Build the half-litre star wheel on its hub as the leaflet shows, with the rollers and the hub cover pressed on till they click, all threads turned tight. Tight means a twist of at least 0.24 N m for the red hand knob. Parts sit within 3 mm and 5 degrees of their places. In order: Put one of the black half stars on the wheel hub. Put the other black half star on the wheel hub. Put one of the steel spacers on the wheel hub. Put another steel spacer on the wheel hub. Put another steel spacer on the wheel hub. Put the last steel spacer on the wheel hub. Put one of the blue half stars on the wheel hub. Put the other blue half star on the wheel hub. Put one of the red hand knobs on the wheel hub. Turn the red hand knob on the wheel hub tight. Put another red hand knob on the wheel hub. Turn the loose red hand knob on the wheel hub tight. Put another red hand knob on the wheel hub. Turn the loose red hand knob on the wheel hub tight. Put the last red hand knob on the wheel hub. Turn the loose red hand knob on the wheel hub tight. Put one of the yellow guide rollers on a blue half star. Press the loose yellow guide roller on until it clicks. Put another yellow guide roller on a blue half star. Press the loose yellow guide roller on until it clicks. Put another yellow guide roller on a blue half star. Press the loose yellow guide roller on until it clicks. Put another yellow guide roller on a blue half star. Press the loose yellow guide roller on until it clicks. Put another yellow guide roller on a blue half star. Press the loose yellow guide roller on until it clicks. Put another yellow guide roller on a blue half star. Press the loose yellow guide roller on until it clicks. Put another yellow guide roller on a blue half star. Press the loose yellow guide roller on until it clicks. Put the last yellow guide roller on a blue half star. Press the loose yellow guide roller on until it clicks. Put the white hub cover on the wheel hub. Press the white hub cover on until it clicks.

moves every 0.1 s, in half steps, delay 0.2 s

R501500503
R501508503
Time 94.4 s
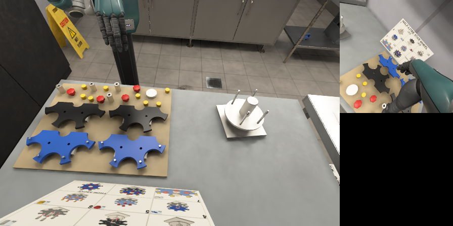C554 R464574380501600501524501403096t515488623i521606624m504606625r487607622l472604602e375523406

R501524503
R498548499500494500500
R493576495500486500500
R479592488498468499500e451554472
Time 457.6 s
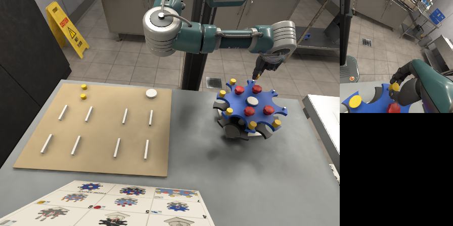C554 R591608380500600500563500578012t515530624i524555625m506560625r490543556l478542551e498559363

hold
hold
hold
R502508505
R503514508
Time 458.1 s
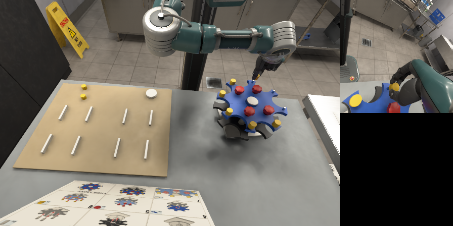C554 R591608380500600500563500578012t515530624i524555625m506560625r490543556l478542551e498559363

R502516507
R503512503
R502510501
R501510503
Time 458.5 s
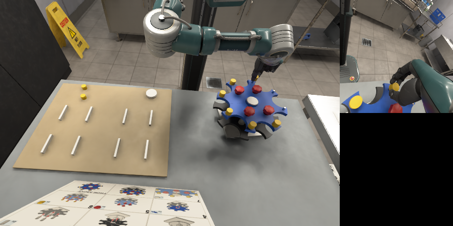C554 R591611380500600500563500578012t515530624i524555625m506560625r490543556l478542551e498560363

R501510503
R501510503
R501512503
R503512503
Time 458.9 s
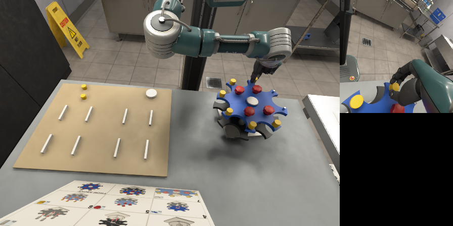C554 R591613380500600500563500578012t515530624i524555625m506560625r490543556l478542551e498561363

R503510503
R501508503
hold
hold
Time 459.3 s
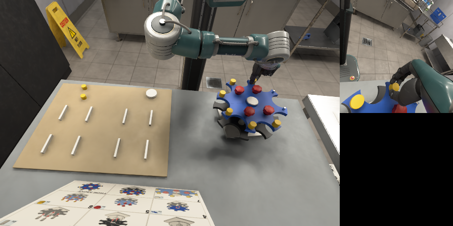C554 R591615380500600500563500578012t515530624i524555625m506559625r490543556l478542551e498563364

Rt501512497i499495499m500495498
R502502501t500504499i499498499m500498499
Rt500499500i500501500m500501500
R501500503t500499500m500501500
R501488503t500498500i500502500m500502500
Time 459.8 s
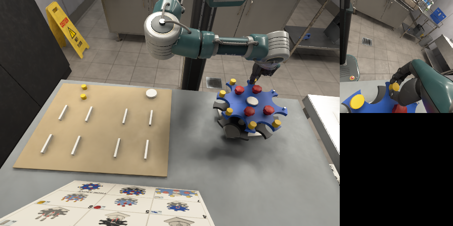C554 R591615380500600500563500578014t515529624i524556626m506560625r490543556l478542551e498563364

R501476503t500498500i500502500m500502500e500482494
R506468507503500497500t500495500i500507500m500506500r500499501l500499501
R510472512509500493500t500494500i500513500m500508500r500499502l501497503
R515482517515500489500t500496500r500498506l500499504
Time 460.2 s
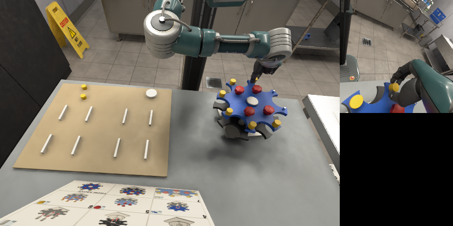C554 R591612380500600500563500578019t515527624i524558626m506563625r490543556l478542551e498561363

R518494520518500488500t501500500i499506500m501503500r500499504l500499503
R514506514512500492500t500501500l501499505
R507514509r500498503l501499504
R503520503t500501500r500498503l501500504
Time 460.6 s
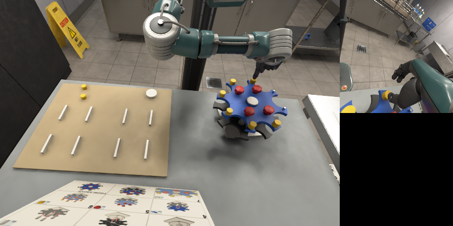C554 R594609384508599510562487577032t515523624i524570626m506570625r490541561l478540555e498563364

R501526503r500499503l500500502
R501534503r500500502
R501540503
R502542505t499498501r500501501
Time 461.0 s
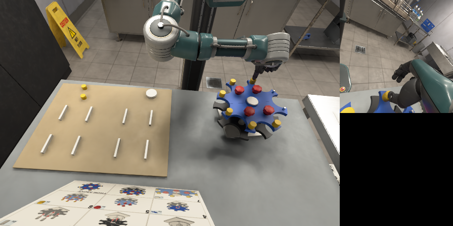C554 R594611384509599510563487577030t516525624i523569626m507570625r490539564l479539559e498565365

Rr500501501
Rt498494503r500501501
Rt498492503
R501534509t498491504
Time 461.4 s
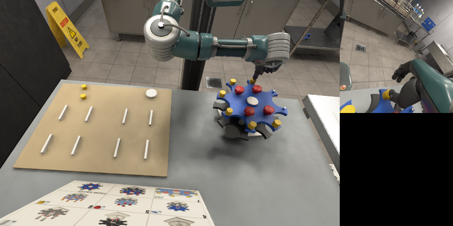C554 R594612383508599509563488577025t516529622i523569626m507570625r490540565l478539559e499565365

R501522509t498489504
R499504508t498487504
R491478507503502497500t498487503e480488501
R477448504503506497500t498487502
